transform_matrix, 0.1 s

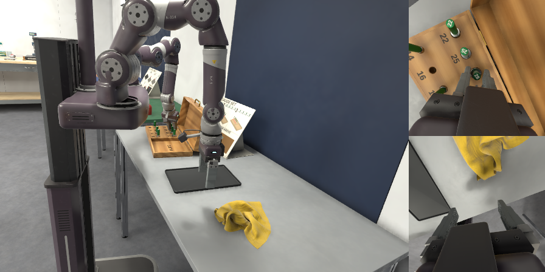R 338 -266 152, -1 0 -100, 1 -100 0, 94. L 312 498 63, 22 35 -91, 85 -52 0, 30. Base. Camera 128 -992 562, 24 91 -34, 97 -22 9
right matrix: 1.000 0.009 -0.005 0.338 0.009 -1.000 0.002 -0.266 -0.005 -0.002 -1.000 0.152; gripper: 0.094
left matrix: 0.478 0.852 0.215 0.312 0.775 -0.524 0.354 0.498 0.414 -0.002 -0.910 0.063; gripper: 0.030
base: 0.000 0.000 0.000

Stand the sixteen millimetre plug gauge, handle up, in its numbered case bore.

right matrix: 1.000 0.009 -0.006 0.338 0.009 -1.000 0.003 -0.267 -0.005 -0.003 -1.000 0.152
left matrix: 0.478 0.852 0.215 0.312 0.775 -0.524 0.353 0.498 0.413 -0.002 -0.911 0.062
